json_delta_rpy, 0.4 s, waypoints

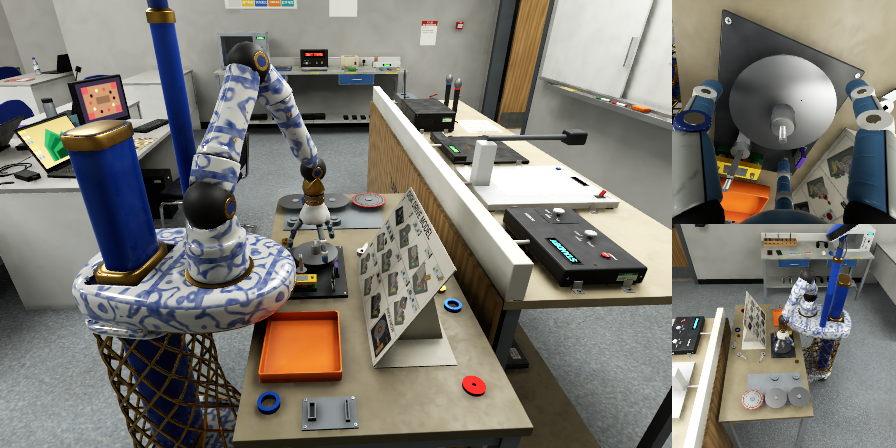R 232 302 867, 0 0 -100, 100 2 0, 142, tips 0 -81 147, 71 41 147, -70 40 147. Base. Camera 450 -742 1512, -13 87 -47, 99 15 0

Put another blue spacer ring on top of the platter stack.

{"arm": {"position": {"x": 10.1, "y": -5.9, "z": 54.4}, "grip": 0.81, "thumb": {"thumb_x": 0.0, "thumb_y": 14.9, "thumb_z": -0.8}, "index": {"index_x": -16.0, "index_y": -9.1, "index_z": -0.7}, "middle": {"middle_x": 15.2, "middle_y": -8.5, "middle_z": -0.7}}}
